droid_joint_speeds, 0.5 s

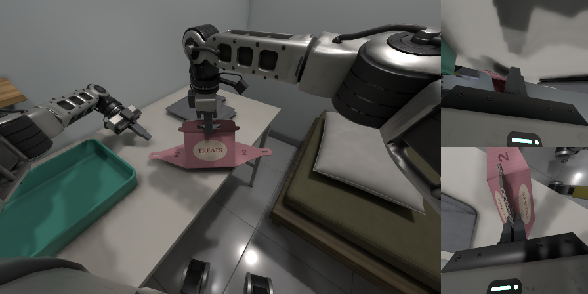R joints 100 -12 -95 57 -78 90 -35, 458 119 148, 0 0 -100, -97 -23 0, 3. L joints 68 50 -72 37 125 -99 67, 489 378 41, -11 -73 -67, 99 -14 0, 0. Torso joints 336. Base. Head 11 46. Camera 119 16 430, 68 14 -72, 20 -98 0

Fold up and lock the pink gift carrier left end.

[0.00, -0.04, -0.02, -0.04, 0.02, -0.02, 0.62, 0.99, -0.05, -0.02, 0.01, -0.03, -0.02, 0.06, -0.04, 1.00, 0.000, 0.000, 0.000, 0.000, 0.00, 0.00]
